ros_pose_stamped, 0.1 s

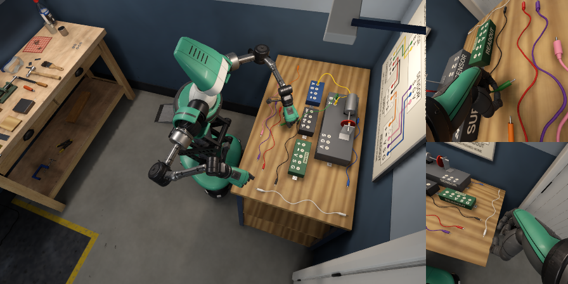R 415 -394 231, 1 35 -94, 100 -9 -3, 9, tips 17 30 106, 18 64 108, 6 43 74, -10 40 66, -22 39 59. L 544 84 19, 7 8 -99, -53 85 3, 0, tips 17 -38 106, 19 -52 108, 7 -44 65, -11 -42 57, -22 -41 52. Base. Camera 558 -827 1347, -26 43 -86, 93 34 -11
right_pose: {position: {x: 0.4146, y: -0.3943, z: 0.2312}, orientation: {x: -0.727, y: -0.663, z: -0.121, w: 0.129}}
right_gripper: {position: 0.0088}
right_thumb: {thumb_x: 0.0173, thumb_y: 0.0299, thumb_z: 0.1063}
right_index: {index_x: 0.0177, index_y: 0.0642, index_z: 0.1077}
right_middle: {middle_x: 0.0065, middle_y: 0.0432, middle_z: 0.0737}
right_ring: {ring_x: -0.0100, ring_y: 0.0401, ring_z: 0.0658}
right_little: {little_x: -0.0216, little_y: 0.0392, little_z: 0.0593}
left_pose: {position: {x: 0.5444, y: 0.0837, z: 0.0193}, orientation: {x: -0.277, y: 0.959, z: 0.029, w: 0.047}}
left_gripper: {position: 0.0000}
left_thumb: {thumb_x: 0.0175, thumb_y: -0.0375, thumb_z: 0.1061}
left_index: {index_x: 0.0190, index_y: -0.0523, index_z: 0.1076}
left_middle: {middle_x: 0.0066, middle_y: -0.0439, middle_z: 0.0649}
left_ring: {ring_x: -0.0106, ring_y: -0.0424, ring_z: 0.0574}
left_little: {little_x: -0.0221, little_y: -0.0415, little_z: 0.0522}
base: {forward: 0.0000, left: 0.0000, turn_left: 0.000}

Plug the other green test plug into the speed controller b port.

right_pose: {position: {x: 0.4146, y: -0.3942, z: 0.2312}, orientation: {x: -0.727, y: -0.663, z: -0.121, w: 0.129}}
right_gripper: {position: 0.0089}
right_thumb: {thumb_x: 0.0173, thumb_y: 0.0293, thumb_z: 0.1064}
right_index: {index_x: 0.0170, index_y: 0.0642, index_z: 0.1076}
right_middle: {middle_x: 0.0064, middle_y: 0.0432, middle_z: 0.0738}
right_ring: {ring_x: -0.0104, ring_y: 0.0400, ring_z: 0.0657}
right_little: {little_x: -0.0209, little_y: 0.0389, little_z: 0.0586}
left_pose: {position: {x: 0.5449, y: 0.0841, z: 0.0309}, orientation: {x: -0.277, y: 0.959, z: 0.028, w: 0.047}}
left_thumb: {thumb_x: 0.0185, thumb_y: -0.0425, thumb_z: 0.1041}
left_index: {index_x: 0.0200, index_y: -0.0478, index_z: 0.1056}
left_middle: {middle_x: 0.0066, middle_y: -0.0440, middle_z: 0.0651}
left_ring: {ring_x: -0.0107, ring_y: -0.0425, ring_z: 0.0575}
left_little: {little_x: -0.0217, little_y: -0.0414, little_z: 0.0522}
